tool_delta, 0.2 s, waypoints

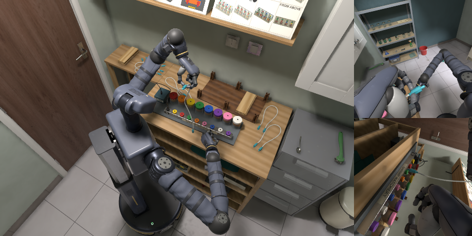R 184 1188 715, 58 41 71, -78 2 63, 11, tips 17 29 106, 18 65 108, 7 44 75, -10 40 66, -21 39 60. L 19 779 722, -21 90 -37, -87 0 49, 2, tips 18 -34 106, 18 -57 108, 6 -45 62, -10 -43 56, -22 -42 51. Base. Camera 2204, -2 81 58, 100 3 0

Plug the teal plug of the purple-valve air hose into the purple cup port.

R510519489498499499499t500500500i500500500m500500500r500499499l500499500 L500500500500500500498t500493497i501508496m500501501r500500500l501501500 B500500500
